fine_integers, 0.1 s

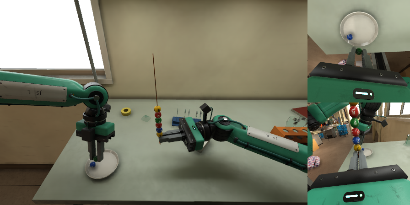R 472 -25 129, -18 98 -4, 98 18 4, 4. L 436 194 76, -36 6 -93, -27 -96 4, 19. Base. Head 1 35. Camera 143 0 500, 82 1 -57, 1 -100 0
47218,-2501,12886,-10834,-13442,-10868,435,43575,19433,7633,-30451,4246,5833,1893,0,0,0,96,6046

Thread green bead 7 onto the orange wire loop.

47229,-2485,12879,-10839,-13441,-10865,0,44226,18420,10382,-31283,5786,4916,1503,-3,18,0,123,6057
